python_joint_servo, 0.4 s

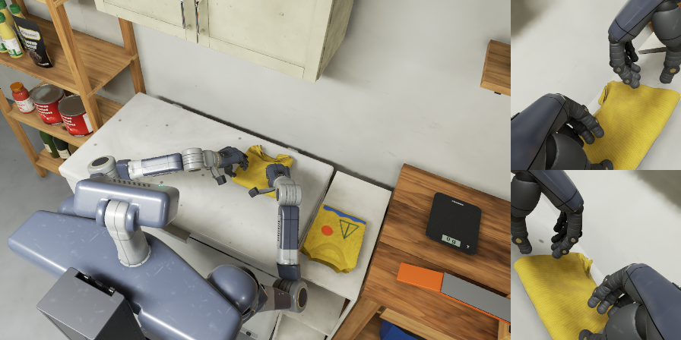R joints 29 45 -41 95 42 -71 -6, 594 -98 85, 26 17 -95, 79 52 31, 28, tips 15 26 125, 21 68 126, 4 69 126, -12 69 122, -28 71 110. L joints 32 69 -78 97 38 -58 39, 586 27 84, 28 -13 -95, -85 42 -31, 28, tips 15 -25 125, 21 -68 125, 4 -68 125, -13 -69 122, -28 -71 109. Torso joints 509. Base. Camera -236 -373 1211, 59 24 -77, 44 -90 5
right.servo_j([0.498, 0.787, -0.722, 1.656, 0.729, -1.239, -0.110])
right.gripper.move(0.028)
right.move_thumb(0.015, 0.026, 0.125)
right.move_index(0.021, 0.068, 0.126)
right.move_middle(0.004, 0.069, 0.126)
right.move_ring(-0.012, 0.069, 0.122)
right.move_little(-0.028, 0.071, 0.110)
left.servo_j([0.563, 1.208, -1.354, 1.687, 0.661, -1.018, 0.680])
left.gripper.move(0.028)
left.move_thumb(0.015, -0.025, 0.125)
left.move_index(0.021, -0.068, 0.125)
left.move_middle(0.004, -0.068, 0.125)
left.move_ring(-0.013, -0.069, 0.122)
left.move_little(-0.028, -0.071, 0.109)
torso.move(0.509)
base.move(0.000, 0.000, 0.000)

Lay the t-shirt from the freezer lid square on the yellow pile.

right.servo_j([0.527, 0.716, -0.727, 1.693, 0.718, -1.176, -0.150])
right.move_thumb(0.015, 0.025, 0.125)
right.move_index(0.021, 0.069, 0.126)
right.move_middle(0.004, 0.068, 0.125)
left.servo_j([0.603, 1.140, -1.379, 1.732, 0.555, -0.960, 0.708])
left.move_thumb(0.015, -0.026, 0.125)
left.move_index(0.021, -0.069, 0.125)
left.move_ring(-0.013, -0.068, 0.122)
